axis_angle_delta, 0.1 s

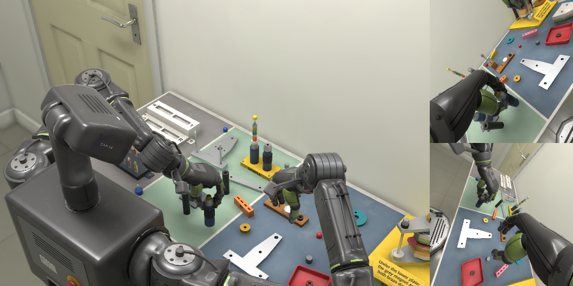R 377 -233 1003, 0 0 -100, 46 89 0, 46, tips 15 17 124, 24 77 125, 7 77 126, -10 40 66, -21 39 60. L 363 -14 900, 4 -2 -100, -89 46 -5, 14, tips 15 -32 124, 24 -60 125, 6 -62 125, -10 -41 57, -22 -41 52. Base. Camera -405 -712 1926, 59 51 -62, 63 -77 -3

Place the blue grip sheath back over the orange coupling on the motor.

right position: 0.0 0.0 0.0; rotation: -0.08 -1.00 -0.04 0.1; thumb: 0.0 0.0 0.0; middle: 0.0 0.0 0.0; ring: 0.0 0.0 0.0; little: 0.0 0.0 0.1
left position: 0.1 0.0 4.5; rotation: 0.93 0.32 0.15 0.1; gripper: 0.0; thumb: 0.1 -1.3 -0.4; index: -0.1 0.6 -0.2; middle: 0.0 0.8 -0.3; ring: -0.1 0.0 -0.1; little: 0.0 -0.1 -0.1
base: 0.0 0.0 0.0
